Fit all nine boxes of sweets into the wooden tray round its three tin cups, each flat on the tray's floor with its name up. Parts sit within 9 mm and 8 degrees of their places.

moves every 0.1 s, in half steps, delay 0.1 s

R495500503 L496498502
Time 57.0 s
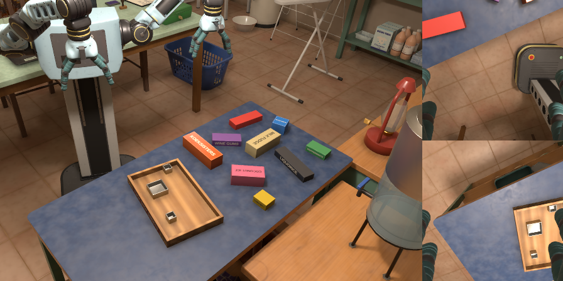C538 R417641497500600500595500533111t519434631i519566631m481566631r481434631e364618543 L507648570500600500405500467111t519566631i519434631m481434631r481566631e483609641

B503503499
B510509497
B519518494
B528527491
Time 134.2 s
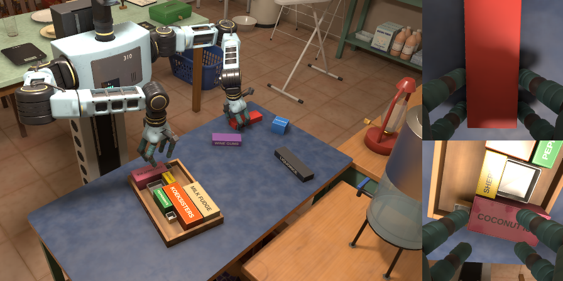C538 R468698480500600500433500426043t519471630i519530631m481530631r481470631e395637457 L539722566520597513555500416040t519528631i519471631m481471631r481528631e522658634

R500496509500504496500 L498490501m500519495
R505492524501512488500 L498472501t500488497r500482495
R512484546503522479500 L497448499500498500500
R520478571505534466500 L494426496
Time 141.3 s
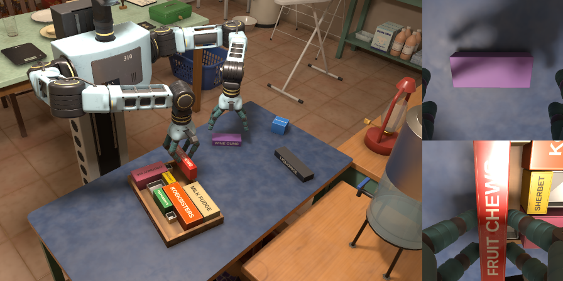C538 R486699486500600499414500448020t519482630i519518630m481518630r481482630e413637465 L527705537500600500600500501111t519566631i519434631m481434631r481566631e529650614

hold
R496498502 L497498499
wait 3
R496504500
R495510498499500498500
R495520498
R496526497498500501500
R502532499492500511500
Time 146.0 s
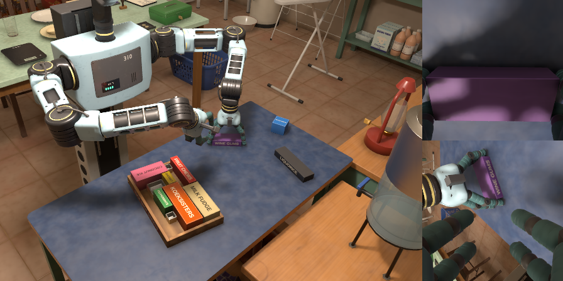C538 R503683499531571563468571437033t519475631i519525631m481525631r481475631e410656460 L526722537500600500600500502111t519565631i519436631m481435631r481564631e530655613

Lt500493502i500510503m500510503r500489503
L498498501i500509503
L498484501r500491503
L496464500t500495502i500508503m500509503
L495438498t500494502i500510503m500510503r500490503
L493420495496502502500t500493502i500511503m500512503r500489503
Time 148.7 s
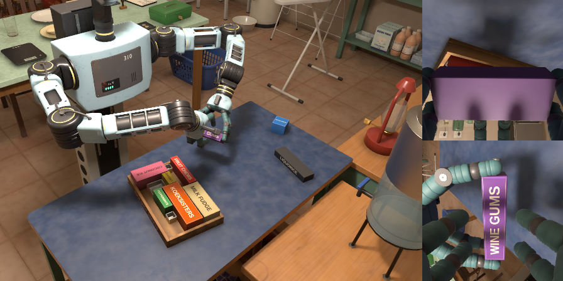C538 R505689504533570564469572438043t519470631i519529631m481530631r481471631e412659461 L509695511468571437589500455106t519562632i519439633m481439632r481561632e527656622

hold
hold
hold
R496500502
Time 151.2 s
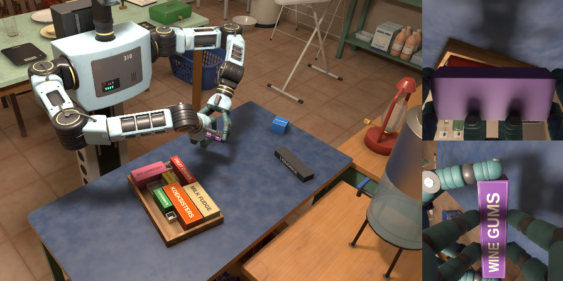C538 R507692506533570564469572438020t519483630i519519630m481519631r481483630e413660462 L509695511468571437589500455107t519562632i519438632m481438632r481562632e527656622

L503484514t500501500i500499500m500499500r500501500
R494498496 L512472528
R485500487496504504500e490486494 L530460546504500498500
R475500477492508511500 L551460562509500496500
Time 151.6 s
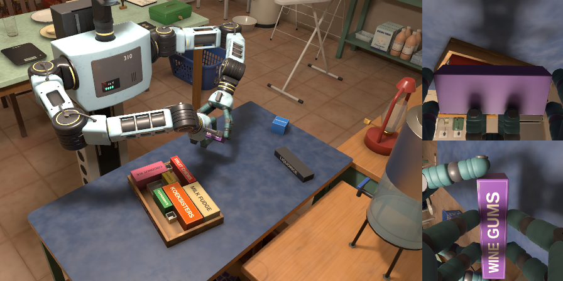C538 R506692505533570563468571438020t518482630i519519630m481519631r481483630e412659462 L512692515469571437589500455110t519563632i519437632m481437632r481563632e526655626

R461500459484516521500 L578476571516500492500t500501500i500499500m500499500r500501500
R453502445477522530500 L600494575525500487500t500502499i500498499m500498499r500502499
R445504436467532537500 L614512575532500484500t500502499i500498499m500498499r500502499
R441504431461540542500 L618520575538500481500t500502499i500498499m500498499r500502499
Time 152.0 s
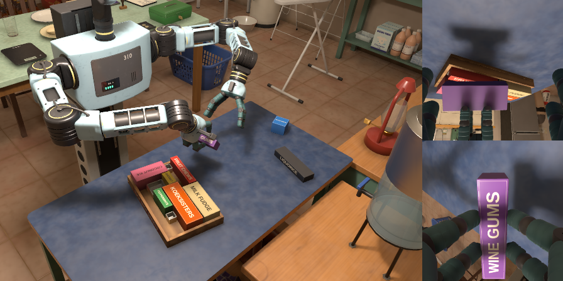C538 R500693497529581551451558435020t518482630i519519630m481519631r481483630e408652459 L527690527473579446589500455111t519565632i519436632m481436632r481564632e524654631

R438504430454544543500 L620524574543500478500
R437504429454548541500 L620526574545500478500
R440506429454544534500 L622526573546500477500
R444510434460540527500 L623528575546500477500
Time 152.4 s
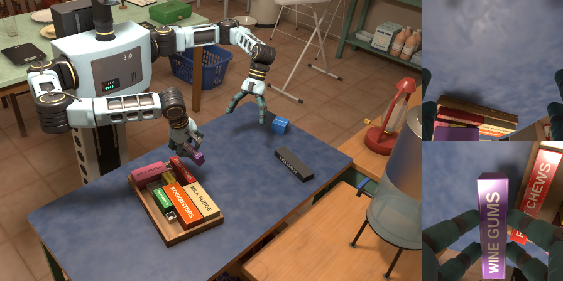C538 R490694485518596522425528440020t518482630i519519630m481519631r481483630e405642459 L547694540483592466589500455111t519566631i519435631m481435631r481565631e525654628

R453516445471530519500e492476502 L622528573546500477500e514488457
R461520459481520512500e486486498 L620528574542498477500
R474516475490510507500e493494499 L614524571538498478500
L604522564531500482500
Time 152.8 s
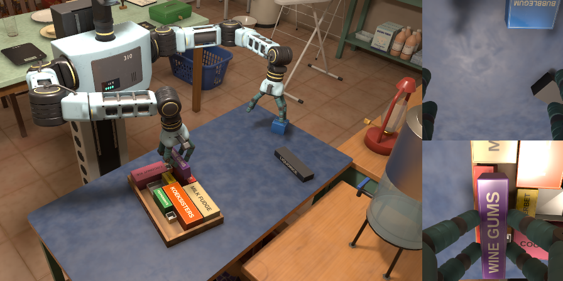C538 R483697477511599507415514449020t518482630i519519630m481519631r481483630e402639459 L567699552494599488589501455111t519566631i519435631m481435631r481565631e528652621

L584518552524500486500
L564514539517500489500
L538508526
hold
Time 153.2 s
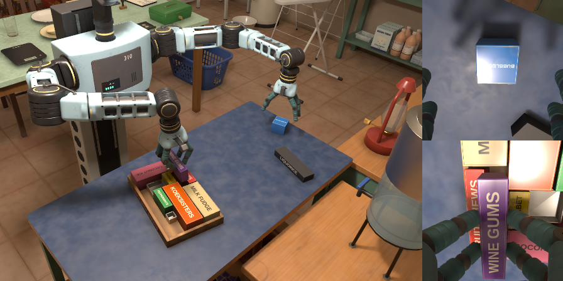C538 R483698476511599506415512449020t518482630i519519630m481519631r481483630e402639459 L580702559499600499589501455111t519566631i519435631m481435631r481565631e529652617

hold
hold
hold
R500508500499500498500
R500516500
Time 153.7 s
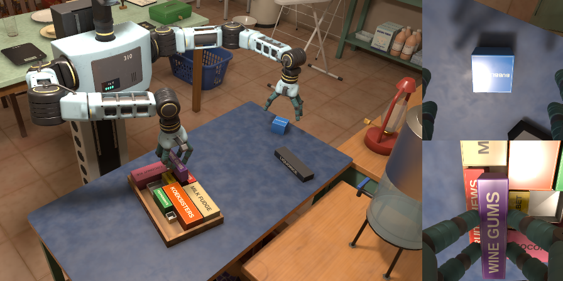C538 R483698476511599506415512449020t518482630i519519630m481519631r481483630e402639459 L581702560500600500589500455111t519566631i519435631m481435631r481565631e529652617

R500520500498502496500
R497516499
R494510496
R491506496498500501500
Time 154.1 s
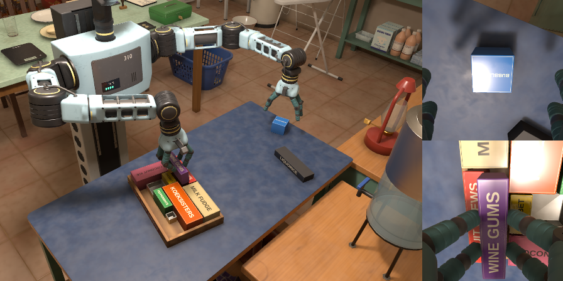C538 R483701476512599505415513449020t518482630i519519630m481519631r481483630e401640458 L581702560500600500589500455111t519566631i519435631m481435631r481565631e529652617

R495504498496500506500
R499506503493500513500 L498498501
R506518504490500516500t500509497i500482493r500516494
R509530504488500517500
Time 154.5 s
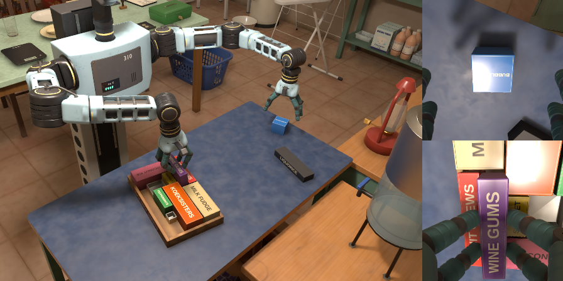C538 R483702476508600503414508449020t518482630i519519630m481519631r481483630e405640460 L581702560500600500589500455111t519566631i519435631m481435631r481565631e529652617

R506536504
R502534504
R496524502
hold
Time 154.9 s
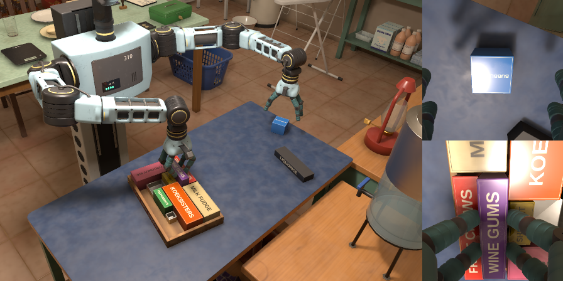C538 R484708476501600499414500449020t518482630i519519630m481519631r481483630e409642462 L581703560500600500589500455111t519566631i519435631m481435631r481565631e529652617

R496508502
R496508502
hold
hold
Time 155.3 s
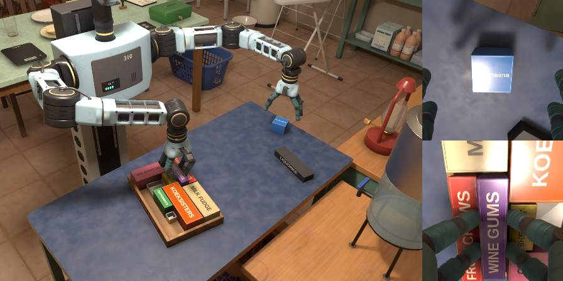C538 R484709477501600499414501449020t518482630i519519630m481519630r481483630e409642461 L581702560500600500589500455111t519566631i519435631m481435631r481565631e529652617

hold
Rt500505499i500491497m500491497r500508497 L497516499t500488500i500511500m500512500r500488500
R497502499t500501500i500501500m500501500r500501500 L496536497i500512500
R497500499t500498500i500502500m500502500r500498500 L496558497500502500500t500489500i500511500m500511500r500489500
R497496499t500496500i500504500m500504500r500496500 L497568499t500490499i500510499m500510499r500490499
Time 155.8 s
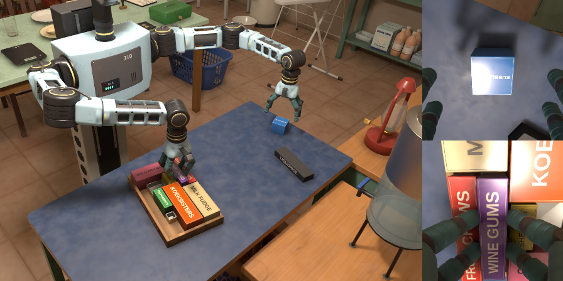C538 R484709476501600499414501449023t518481630i519520631m481520630r481482631e409642462 L581706560500600500589500455094t519555631i519444632m481445632r481555632e529653617

R496486500 L497562499t500499500i500501500m500501500r500498500
R496474502500500500500 L498548501t500494501i500509501m500509501r500491501
R496458502t500498500m500502500r500497500 L496528502t500499500i500501500m500501500r500499500
R498448501501500502500t500498500i500501500 Lt500493500i500509500m500509500r500491500
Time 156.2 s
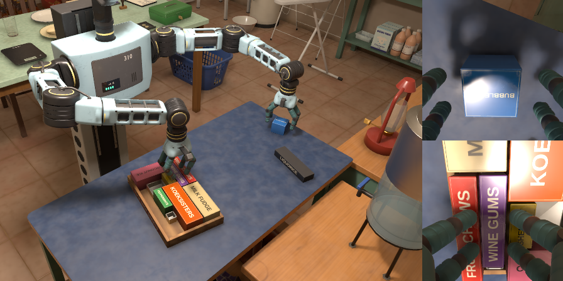C538 R484707476501600499414501449029t518478631i519523631m481523630r481478631e408641462 L581716560500600500589500454081t519549632i519451632m481452632r481548632e529656617

R497448499r500497500 Lt500498499i500501499m500501499r500499499
R498454501i500501501m500501501 Lt500497500i500505500m500505500r500495500
R497470499t500499501 L497498499t500501500i500499500m500499500r500502500
Ri500501500 Li500499500
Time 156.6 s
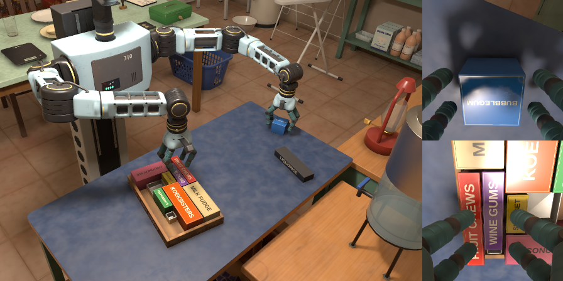C538 R484699477501600499414500449032t518476631i519524631m481525631r481475631e408638462 L581717560500600500589500454072t519545631i519456632m481456631r481544631e529656617

R496494500
hold
hold
hold
hold
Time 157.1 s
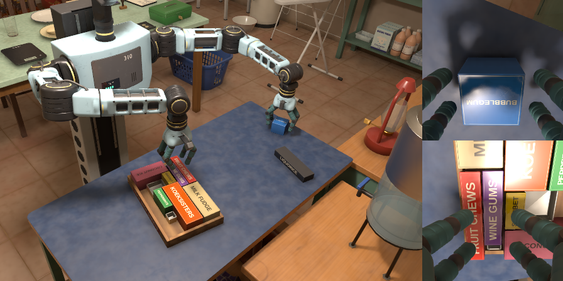C538 R484698477500600499414500449033t518475631i519525631m481525631r481475631e408638462 L581717560500600500589500454075t519546631i519455632m481455632r481546631e529656617

hold
R498500501
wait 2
Lt500489500i500511500m500510500r500489500
hold
Lt500489500i500511500m500510500r500489500
L497496499t500499499i500501499m500501499r500499499
Lt500495499i500507499m500508499r500493499
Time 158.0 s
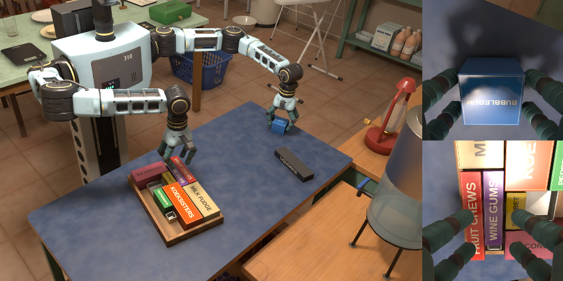C538 R484698477500600499414500449033t518475631i519525631m481525631r481475631e408638462 L581717560500600500589500454053t519534631i519465632m481464632r481536632e529656617

Lt500490498i500515497m500515497r500485497
Lt500485497i500522495m500522495r500478495
Lr500481496
L496488502m500519496
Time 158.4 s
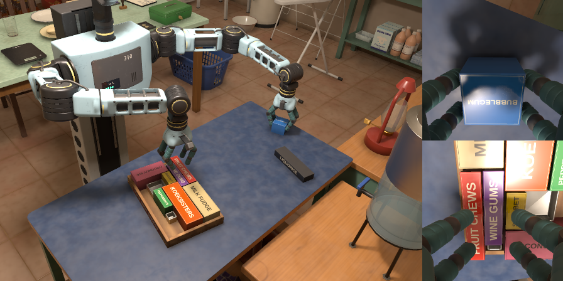C538 R484698477500600499414500449033t518475631i519525631m481525631r481475631e408638462 L581717560500600500589500454048t519532630i519467631m481468631r481532631e529656617

L496472502
L496446500
L496418496
L483404475500502500500
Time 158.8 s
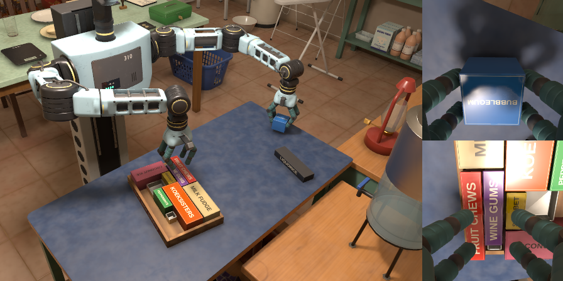C538 R484698477500600499414500449033t518475631i519525631m481525631r481475631e408638462 L581710560500600500589500454048t519532630i519468631m481468631r481532631e529654617

L466404445500506500500
L449424412500508500500
L435452389500512500500e508476431
L429474377500514500500
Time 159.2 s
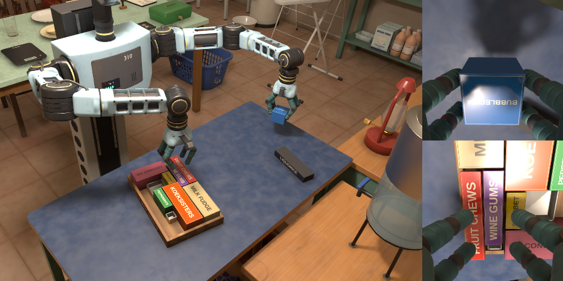C538 R484698477500600499414500449033t518475631i519525631m481525631r481475631e408638462 L574697548500600500587500451048t519532630i519468631m481468631r481532631e530650610

L427488371500516500500
L426494370500516500500
L423498369500516500500
L423498369500516500500
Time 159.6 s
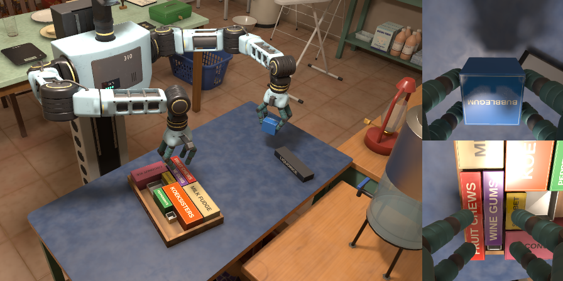C538 R484698477500600499414500449033t518475631i519525631m481525631r481475631e408638462 L563696526500600501582500443048t519532630i519468631m481468631r481532631e530649595

L423498369498518501500
L423498369498516501500
L423500369497516499500
L426502374499514498500
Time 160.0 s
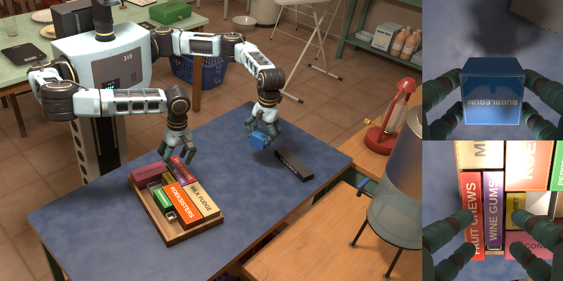C538 R484698477500600499414500449033t518475631i519525631m481525631r481475631e408638462 L550696504500600501577501436048t519532630i519468631m481468631r481532631e525648576

L430504383499512498500
L441508400499508498500
L453514425497506499500
L470514453
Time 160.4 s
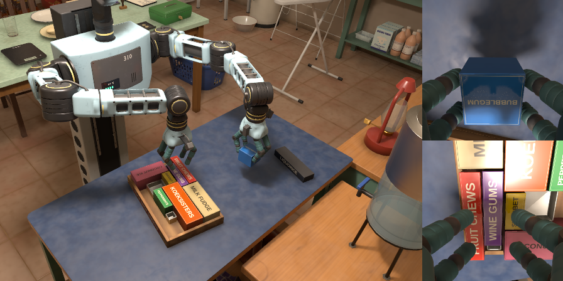C538 R484698476500600499414500449033t518475631i519525631m481525631r481475631e408638462 L540697486500600501573500431048t519532630i519468631m481468631r481532631e515649558

L484510477
hold
L497500499500500500500
hold
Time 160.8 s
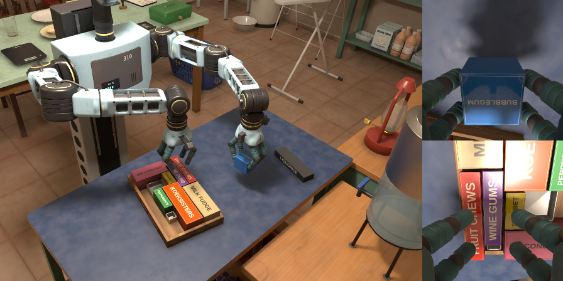C538 R484698476500600499414500449033t518475631i519525631m481525631r481475631e408638462 L539699483500600500572500431048t519532630i519468631m481468631r481532631e512649555

L497498504
B500499499
B501491491
B502477478
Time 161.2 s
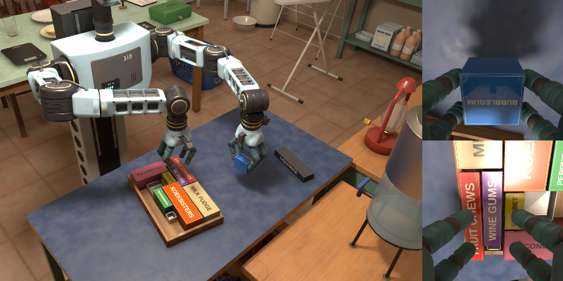C538 R483698475500600499413499450033t518475631i519525631m481525631r481475631e406638461 L538699481500600500572500430048t519532630i519468631m481468631r481532631e511649552

R493500495502500499500 B503463463
B504452452
B505446447
B504446447
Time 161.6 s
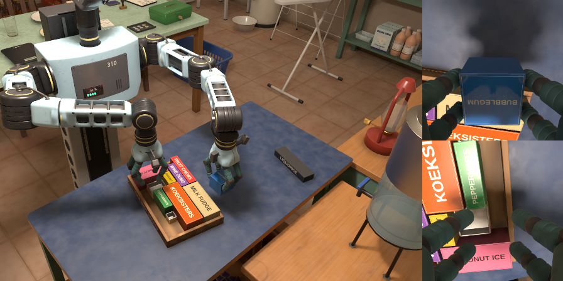C538 R454698450500600500407500462033t518475632i519525631m481525631r481475631e377638448 L509699449500600501561500421048t519532630i519468631m481468631r481532631e493649524

B503452453
B503463463
B502477477
hold
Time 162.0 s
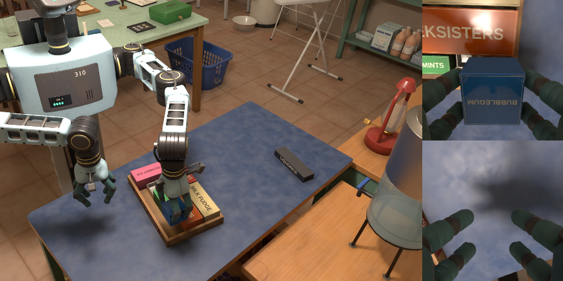C538 R427698434501600500404501473033t518475632i519525631m481525631r481475631e352638440 L482698425501600501552500414048t519532630i519468631m481468631r481532631e476649503

hold
hold
hold
hold
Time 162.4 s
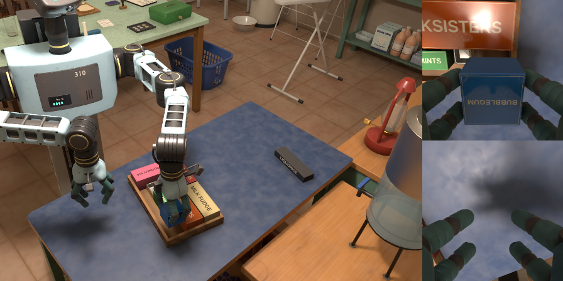C538 R429698435500600499404500473033t518475632i519525631m481525631r481475631e352638440 L484699427500600500552500415048t519532630i519468631m481468631r481532631e476649503

hold
hold
hold
hold
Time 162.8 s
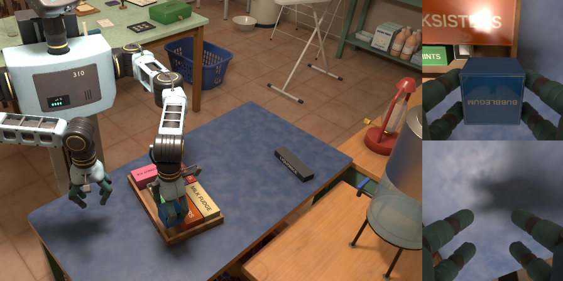C538 R428698434500600500404500473033t518475632i519525631m481525631r481475631e352638440 L483699426500600500552500415048t519532630i519468631m481468631r481532631e476649503

hold
hold
L500502509
L502508513
